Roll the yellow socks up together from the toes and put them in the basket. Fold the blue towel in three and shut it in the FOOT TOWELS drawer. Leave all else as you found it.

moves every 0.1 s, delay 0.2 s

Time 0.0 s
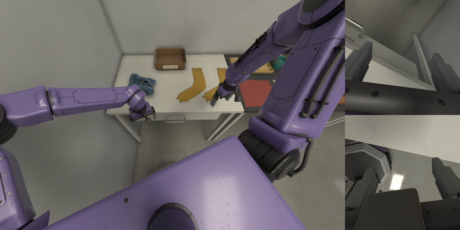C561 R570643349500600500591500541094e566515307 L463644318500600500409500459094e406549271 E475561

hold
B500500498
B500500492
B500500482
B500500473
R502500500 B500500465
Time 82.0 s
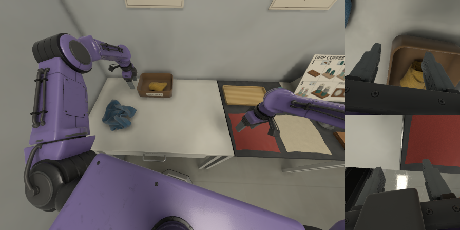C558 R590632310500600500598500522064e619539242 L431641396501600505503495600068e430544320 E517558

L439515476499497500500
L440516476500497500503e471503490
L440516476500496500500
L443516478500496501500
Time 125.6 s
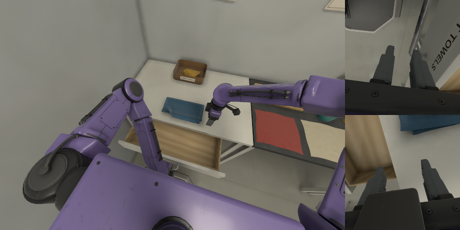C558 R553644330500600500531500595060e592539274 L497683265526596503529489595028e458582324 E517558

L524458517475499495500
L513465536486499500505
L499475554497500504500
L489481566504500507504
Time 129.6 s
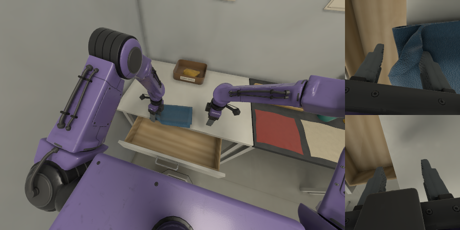C558 R553644330500600500531500595060e592540274 L472664344489597480548523585060e468539313 E517558

L528477525511489496500e508488488
L538482531510486496500e513497491
L538485532509485496500e515501493
L526490522506490497500e511502496
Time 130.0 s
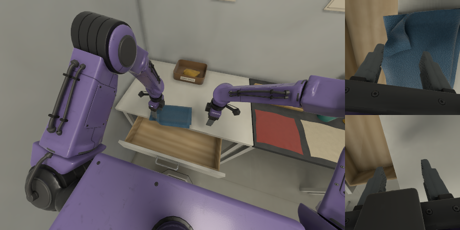C558 R553644330500600500531500595060e592540274 L478655350496600494541507591060e468531309 E517558

L512495510
hold
hold
hold
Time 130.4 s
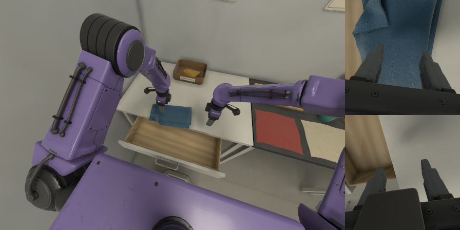C558 R553644330500600500531500595060e592540274 L486652357500600500530500595060e472531306 E517558

R483510514501497506500 L496505498500509500482
R466519528503494512500 L493510497500517500463
R454525537504492517500 L490514496499523500500
R451525540504492518500 L490514497499524500485
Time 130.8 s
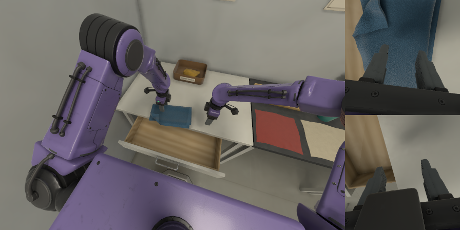C558 R549646333495600501529501596060e591541275 L485653357500600500536500593030e471531307 E517558

R452525539504492518500 L490514497500524500500
R454525537504492517500 L492514496500523500495
R466523527504494514500 L493515496500517500500
R479522517503497509500 L496516498500510500500
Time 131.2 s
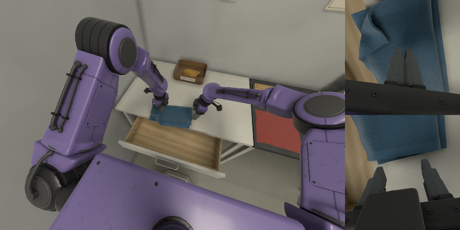C558 R532655347473596503518502598060e587558283 L482658355500600500563500578000e467533310 E517558

R491520508502499504500 L498518499
R496518503e496518501 L500517499
R499512500 L500512499
L500505500
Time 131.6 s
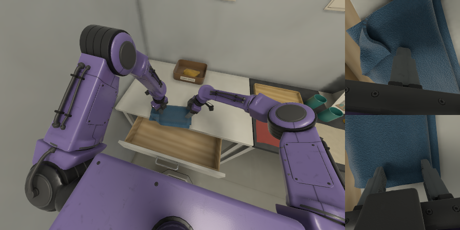C558 R524663353463593504514501599060e582572287 L481665355500600500572500569000e465537314 E517558

hold
L500501500500501500500
hold
hold
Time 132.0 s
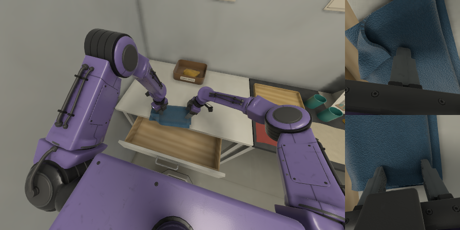C558 R524665354463593505514500599060e582575287 L481666355500600500572500569000e465539315 E517558

R505502501500501500500 L504501503
R510502503500502500500 L510501506500501500500
R517502505500503500500 L517501510500503500500
R523502507500504500500 L522501513500504500500
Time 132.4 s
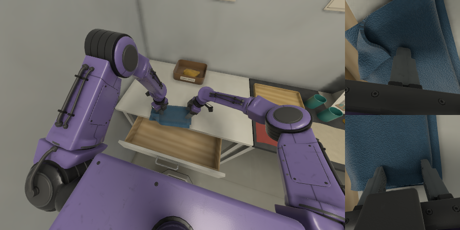C558 R525665354463593505514500599060e582575287 L481666356500600500573500568000e465540315 E517558

R527502508500506500500 L527501516500505500500
R529502508499506500500 L530501518500506499500
R531502509499506500500 L531501519500506499500e514517501
R530503509500506500500 L531501519500506500500e514519501
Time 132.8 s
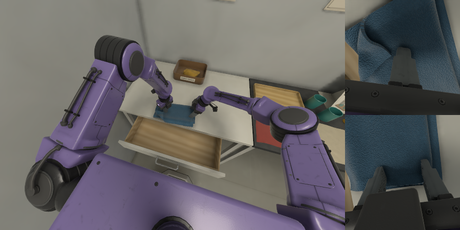C558 R533665356463593508520500598060e585575286 L489666360500600500577500564000e468543316 E517558

R528502509500506499500 L528501517500506500500e512518501
R524502507500505499500 L525501514500505500500
R518502505500504499500 L518501511
R512503503 L513501507500502500500
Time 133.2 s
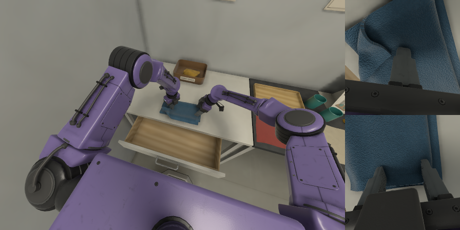C558 R543665359464593510527500596060e589576284 L500666367500600500581500558000e473549316 E517558

R507502502 L507501504
R504502501499501500500
hold
hold
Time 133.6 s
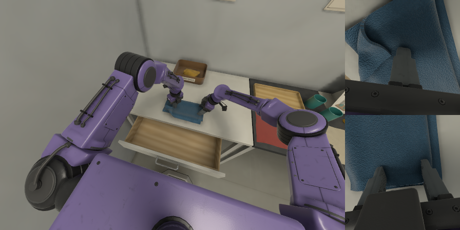C558 R547665360464593511530500595060e591576284 L504666369500600500583500556000e475553317 E517558

L498501499498500502513
L495501497496500505528
L493501495
L493501494499500502517
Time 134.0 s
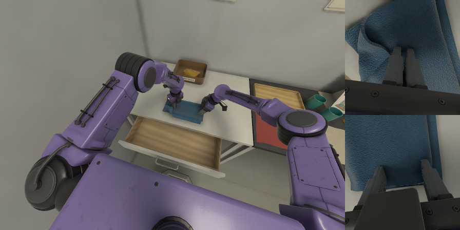C558 R547665360464593511530500595060e591576284 L503666369497600498583503556028e475554317 E517558

L491501494
L491501493501500499518
L490502493501499498500
L490502493501500497517
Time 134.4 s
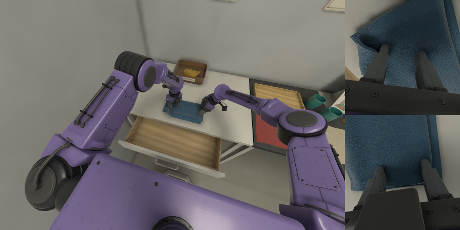C558 R547665360464593511530500595060e591576284 L501666367496600497583505555058e475553316 E517558

L490502494501500497500
L491502494501500498516
L491502494501500498500
L492502494501500498500
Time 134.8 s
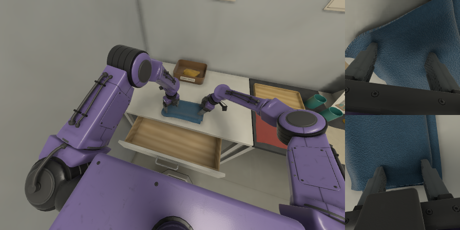C558 R547665360464593511530500595060e591576284 L497666365500600499583501555092e472549316 E517558

L494502496
hold
hold
hold
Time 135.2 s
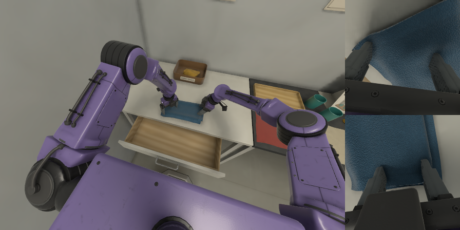C558 R547665360464593511530500595060e591576284 L495667363502600501583498555094e470546316 E517558

R500492499 L498491499
R500482498500500499500 L498482498501498500494
R498480492502500495500 L496479496503493499500
R496483484505501490500 L495483493506486496491
R493490475507502486500e498456497 L493488491508479494500
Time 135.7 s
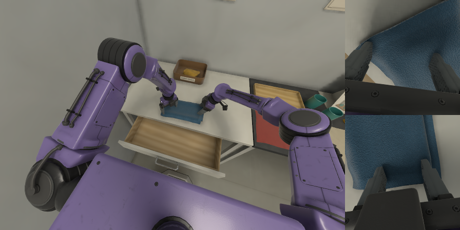C558 R547663360464593511530500595060e591574283 L494664362502600501583498556088e469543315 E517558

R491495470508502483500e486450498 L492492490510475493490
R490498468509502481500 L491495489511473492500
R491498467509503480500 L490497488511472492491
R492498466509503480500 L489497488511472492500
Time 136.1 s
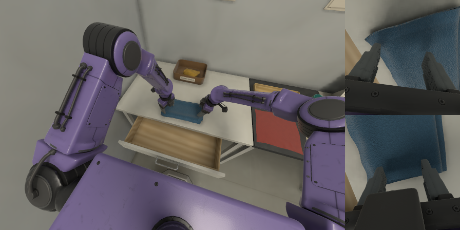C558 R545658352480596519531487594060e591558282 L492659360507599512567486573069e469534311 E517558

R494498468508503482500 L488497489510474493500
R497499479505502488500 L492497493507482495500
R500500490
L501500500
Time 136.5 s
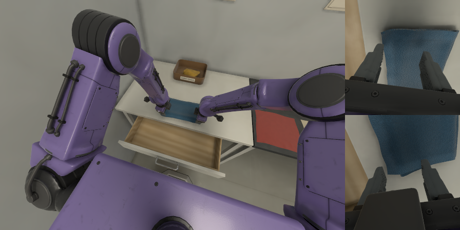C558 R541657340505595531529469591060e566538281 L488657355510595529535469588060e470529306 E517558

R502501501
hold
R499501501500500499500e502503502 L499502499
R498511503e503512507 L500512499
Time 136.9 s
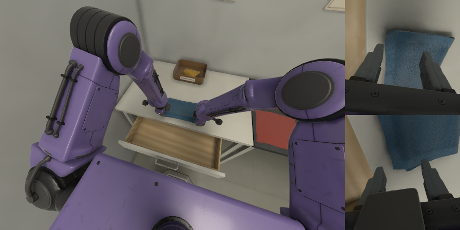C558 R541657337510594533528466590060e559535280 L487657354510594532528466590060e470528304 E517558

R500521508e507523512 L501522501
R502523511500501500500e508525512 L503524505500501500500
R504516514 L504517509
R503507513 L504508512
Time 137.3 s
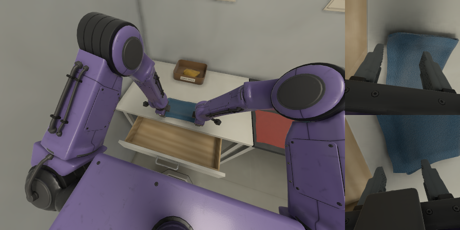C558 R541661339511594533528466590060e562539283 L488661355510594532528466590060e472532307 E517558

R503502513 L504501513
R503500513 L504499514
R504500513 L505500514
R503500509
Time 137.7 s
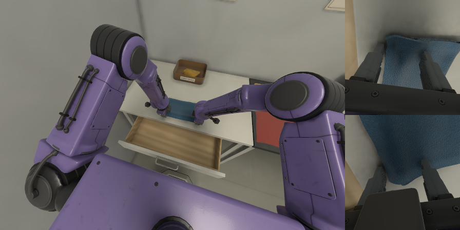C558 R543665344511594533528466589060e564545285 L489665358510594532529466590060e472536310 E517558

L502500504
R500500500
hold
hold
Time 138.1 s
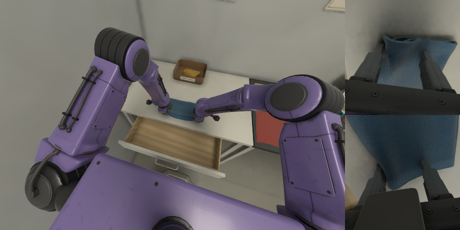C558 R543665347511594533528466590060e566548286 L490666362510594532529466590060e473538310 E517558

hold
R500503501493500502500 L500504501494500502500
R500506501487500504495 L500506501488500504496
R502508502484500506500 L500507502485500505500
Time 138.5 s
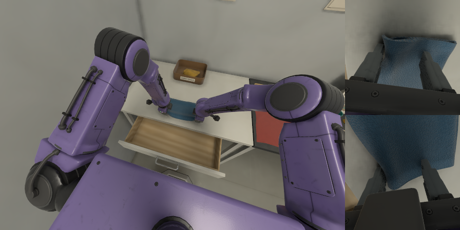C558 R544665347511594533528466589060e566548286 L490665362510594532529466590060e473538310 E517558

R503507502487499505483 L501507503487500504483e507514503
R502504502 L501504503494500502500
R501502502501500500490 L500503503501500499490
R501502503507500498490 L501502504506500498490
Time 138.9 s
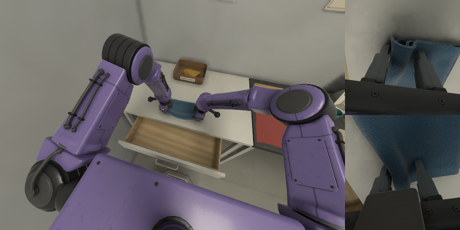C558 R544667348505599516530483594038e575557287 L490667363505598517530482594039e475542311 E517558

R501502504510500497490 L501502504509500497490
R502502505511500496490 L501502505512500496490
R502502505512500496490 L501502505513500496490
R502501506514500495490e468484499 L501501505514500496490
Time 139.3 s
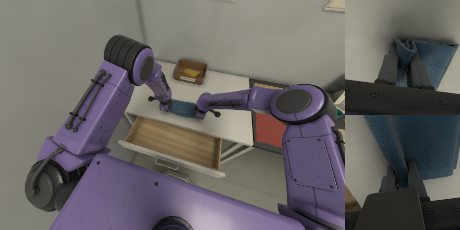C558 R544667349506597522529477593021e574555287 L491667365507597522530477593021e475542312 E517558

R502501505513500496491e468487499 L501501505513500496493
R501501503509500497492e478493499 L500501504509499497493
R501502501504500499493 L500501503504500499494
R501502501501500500493 L500501502502500500494
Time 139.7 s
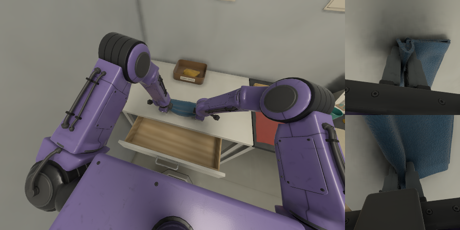C558 R545667351512592538527461588014e563549287 L492667366512592538528460587013e473541313 E517558

R501502501500500500493 L500501501501500500494
L500501501
R501500499 L500499500
R499491493502501499500e501489496 L499490497502500499500
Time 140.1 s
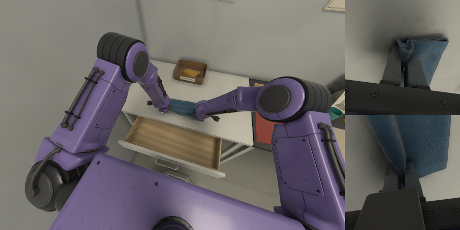C558 R545667351512590541527457586014e561549287 L491667366513590541527457586012e472541313 E517558

R497482486504501498500e507482493 L497481491504500499500
R494481474e510479491 L495480480
R493486463e506479491 L494485467
R492494454500500500500e501481491 L493494457500500500500
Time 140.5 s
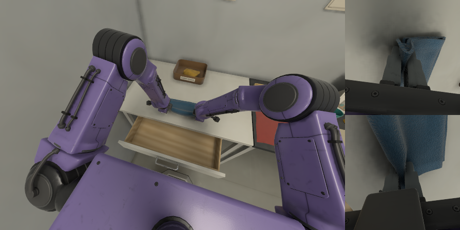C558 R544664349514589542527455585013e562545285 L491664364514590542527456585012e471537311 E517558

R492500451498500501500 L492500452499500500500
R491505450 L492505451498500501500
R492508452497500501500 L492508452498500501500
R493515457495500501500 L492515457496500501500e504505502
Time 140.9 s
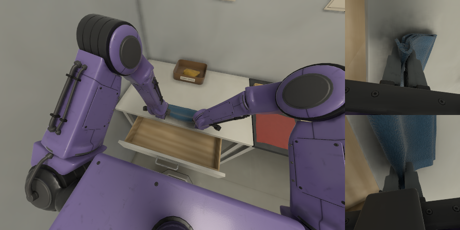C558 R541661331514589543527455585013e564537281 L488661348514589543527455585012e471530306 E517558

R493522464493500502500 L493522464493500502500e502513509
R493532472490500503500 L494532473490500503500
R494539479487500504500 L494539479488500504500
R495542483486500504500e505533513 L495543483486500504500
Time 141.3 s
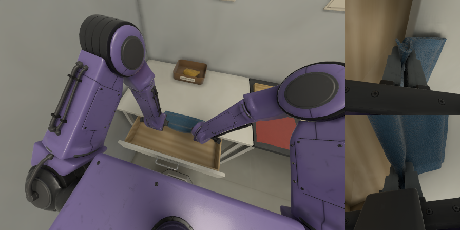C558 R538666317512592538528460587013e563539283 L485665334512592538527460587012e472532307 E517558

R496542484486500504500e514538512 L495542484485500504500
R496540482485500505500e515538510 L495540483484500505500
R495537481483500506500e513534507 L494536481483500505500
R494529479484500505500 L494528479484500505500
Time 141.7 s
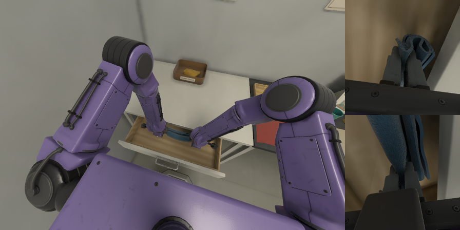C558 R536681310508597523529476593013e565551287 L484681326507597523529476593012e474544313 E517558

R493520478487500504500 L493520478487500504500
R493511476492500503500 L493511477492500503500
R493506476496500501504 L492506476496500502505
R493503478 L493503478
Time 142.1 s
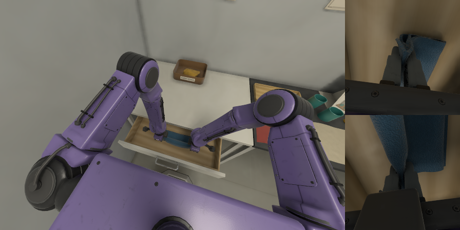C558 R534693301501600502530498595012e569563289 L481693318501600502530498595012e477554315 E517558

R494502482500500500511 L494502482499500500511
R497502489 L496502489
R499501494500500500511 L498501495500500500511
R500497498 L500497498
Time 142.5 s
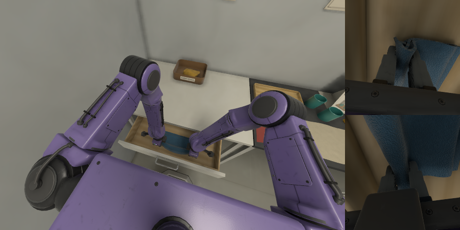C558 R531694295501600500530499595024e565562290 L479694311500600500530500595024e477555316 E517558

R500490499 L500490499
R500478499e507483497 L499478499
R501468497 L497468498
R506460493499500501500 L491460498499500500500
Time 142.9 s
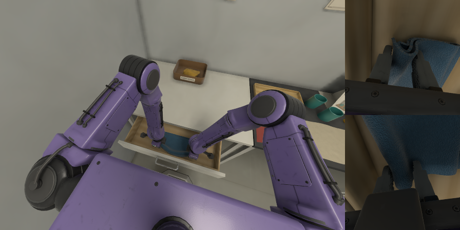C558 R531692293501600500530499595035e565559289 L478692310500600500530500595035e477552315 E517558

R512456488497500501500 L484456497498500500500
R518452484496500501500e532459479 L476452497496500501500
R522453482496500501500e537462475 L472453497496500501500
R516468486497500501500 L479468497497500501500
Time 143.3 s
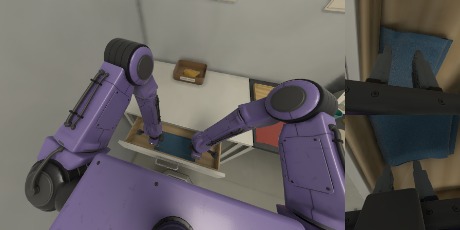C558 R534678290500600499530501595035e573545284 L474678309500600499530501595035e471536310 E517558

R508485493 L489485498
L497498500
hold
hold
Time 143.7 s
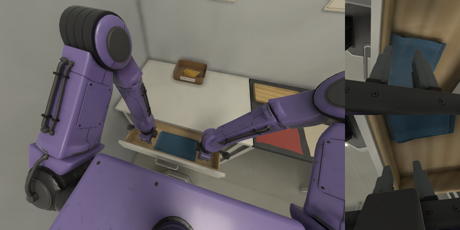C558 R539667286499600496530504595035e580539279 L467667308499600496530504595035e465528308 E517558

R489502481502500499485 L494489509
R478504462503500499473e458493506 L487478517501500500500
R471506449504500498500e456500509 L483470523
R470507451505500498494e467514511 L481470524502500500500
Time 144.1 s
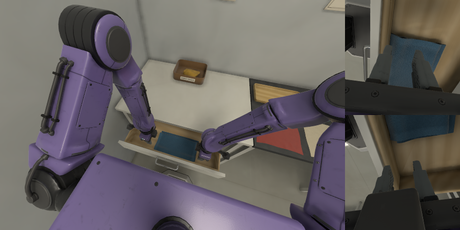C558 R538667284499600496530504595031e577538279 L467666309499600496530505595035e465527306 E517558

R477516462507500498500e477531516 L483470525502500500500
R485526475509500498500e491549521 L485471525
R493536490512500498500e504567521 L485471525501500500500
R498542501514501497500e509575516 L485473524501500500500
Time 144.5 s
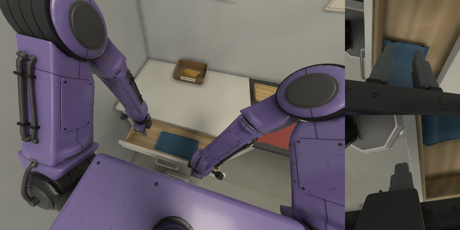C558 R528670267502600503530497595000e564542284 L461654318499600498530502595035e459518300 E517558

R502539509514501496500e506564509 L489481516
R505531516513500496500e505547503 L494491507501500500500e500496494
R509518524511500496500e511527500
R512508532511500496500e512512499
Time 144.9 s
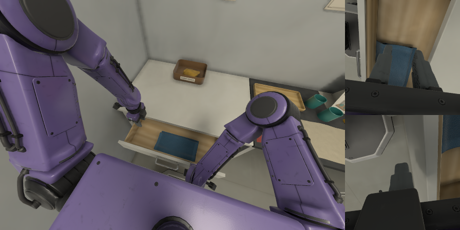C558 R526684265506598519530480593000e565567290 L455644327500600499530501595035e453512294 E517558

R513502539512500496500e507500500
R516501548514500496500
R518501553515501495500
R519500557516501495500
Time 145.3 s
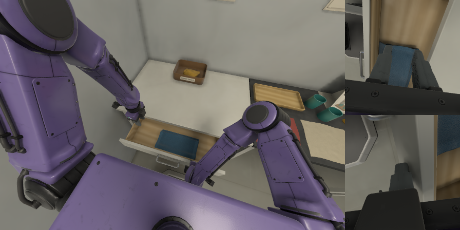C558 R529689276510594532528466590000e568574291 L455644327500600500530500595035e454512294 E517558

R519500558516500495500 L501501501
R519500558516500495500
R519499556515501495500
R518499553515501495500
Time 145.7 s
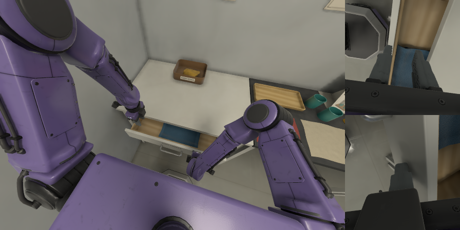C558 R535689293515586549526449582000e568572290 L455643327500600500530500595035e454512294 E517558

R516498547511500496500
R514498541508500497500
R513498536505501498500
R512498533504501498500
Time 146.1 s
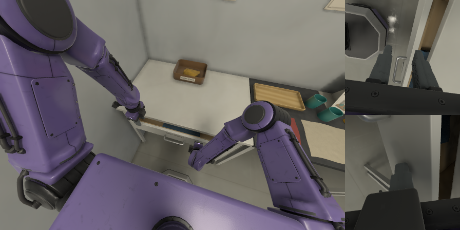C558 R540689311519576562523435572000e567574290 L455644327500600500530500595035e454512294 E517558

R511498530504500498500
R510498526e503500500
R508498521503501499500e504501499 Le500499502
R507498516502501499500
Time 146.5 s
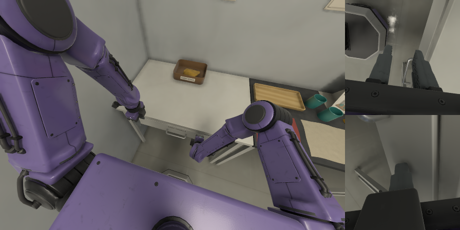C558 R544689323520572566521431569000e568573290 L455644327500600500530500595035e454512294 E517558

R507498516
R508498519
R509498521
R509498522
